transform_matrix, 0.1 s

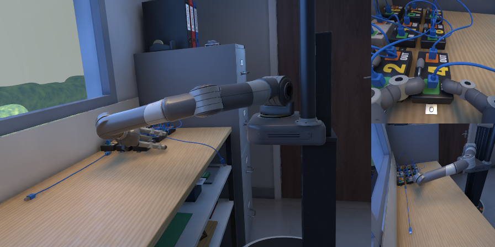R 656 101 41, 0 -89 -46, -100 -2 2, 25, tips 0 -25 158, 30 123 158, 0 24 160, -30 123 158. Base. Camera -11 1330 378, 33 -92 -19, -94 -32 -9
matrix: 0.027 -1.000 0.004 0.656 -0.464 -0.016 -0.886 0.101 0.885 0.023 -0.465 0.041; gripper: 0.025; thumb: 0.000 -0.025 0.158; index: 0.030 0.123 0.158; middle: 0.000 0.024 0.160; ring: -0.030 0.123 0.158
base: 0.000 0.000 0.000

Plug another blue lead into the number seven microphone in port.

matrix: 0.037 -0.999 -0.008 0.656 -0.639 -0.017 -0.769 0.099 0.769 0.034 -0.639 0.041; gripper: 0.024; index: 0.030 0.124 0.157; middle: 0.000 0.023 0.160; ring: -0.030 0.125 0.157
